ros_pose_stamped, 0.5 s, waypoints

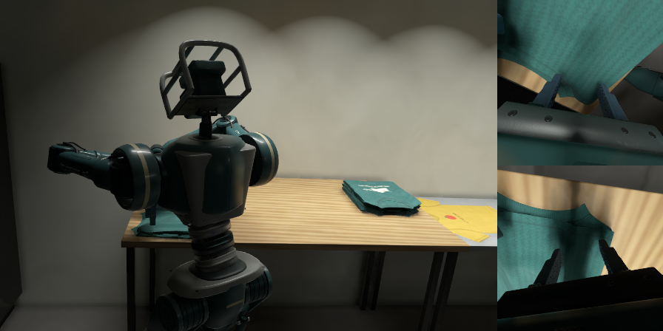R 488 -79 55, 1 0 -100, 97 -22 1, 62. L 355 13 53, 0 0 -100, -97 23 0, 62. Base. Camera -958 658 695, 74 -62 -28, -63 -78 7
right_pose: {position: {x: 0.4879, y: -0.0789, z: 0.0546}, orientation: {x: 0.782, y: 0.623, z: 0.004, w: 0.001}}
right_gripper: {position: 0.0617}
left_pose: {position: {x: 0.3553, y: 0.0128, z: 0.0527}, orientation: {x: 0.622, y: -0.783, z: 0.001, w: 0.002}}
left_gripper: {position: 0.0620}
base: {forward: 0.0000, left: 0.0000, turn_left: 0.000}

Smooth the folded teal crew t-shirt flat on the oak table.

right_pose: {position: {x: 0.4772, y: -0.0944, z: 0.0370}, orientation: {x: 0.783, y: 0.622, z: 0.002, w: 0.001}}
left_pose: {position: {x: 0.3471, y: 0.0001, z: 0.0351}, orientation: {x: 0.622, y: -0.783, z: 0.001, w: 0.002}}
base: {forward: 0.0000, left: 0.0001, turn_left: 0.000}
